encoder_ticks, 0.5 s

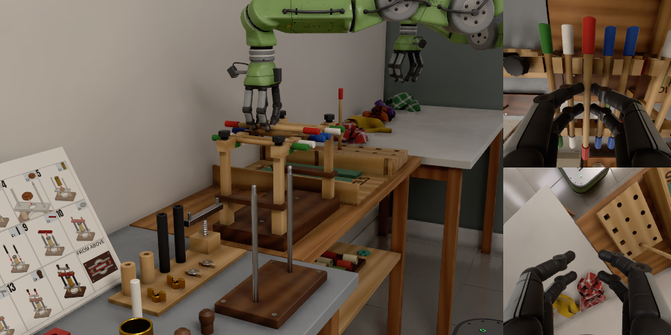R joints 21 -7 82 39 120 151 42, 503 -347 1038, 1 3 -100, 56 83 3, 33, tips 18 -25 147, 18 25 147, -18 24 146, -18 -25 147. L joints 33 54 34 3 144 111 -158, 598 527 1022, 0 0 -100, 1 -100 0, 6, tips 18 11 146, 18 -11 146, -18 -11 147, -18 11 147. Torso joints 787. Base. Camera -85 1771 1301, 48 -84 -26, -87 -49 -2
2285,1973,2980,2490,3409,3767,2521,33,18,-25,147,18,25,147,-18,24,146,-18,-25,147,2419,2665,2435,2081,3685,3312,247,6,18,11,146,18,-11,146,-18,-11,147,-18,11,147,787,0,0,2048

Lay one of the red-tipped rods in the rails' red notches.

2285,1974,2986,2485,3405,3771,2517,33,18,-25,146,18,25,147,-18,23,147,-18,-24,147,2423,2633,2448,2106,3694,3310,239,0,18,-1,141,18,6,139,-18,7,138,-18,-8,138,784,0,0,2048
